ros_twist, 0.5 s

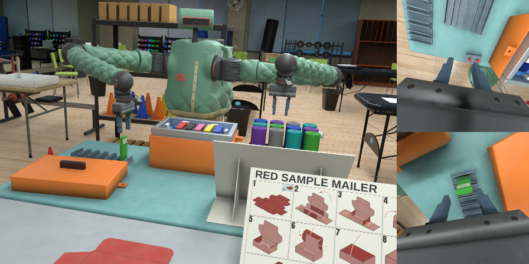R 789 -37 166, -1 1 -100, 100 1 -1, 57. L 561 600 272, 0 0 -100, 13 -99 0, 40. Camera 2078 763 586, -91 -32 -27, -34 94 5

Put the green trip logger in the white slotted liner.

right_twist: {linear: {x: 0.002, y: -0.003, z: -0.005}, angular: {x: 0.00, y: 0.00, z: 0.03}}
right_gripper: {position: 0.057}
left_twist: {linear: {x: 0.000, y: 0.000, z: 0.000}, angular: {x: 0.00, y: 0.00, z: 0.00}}
left_gripper: {position: 0.041}
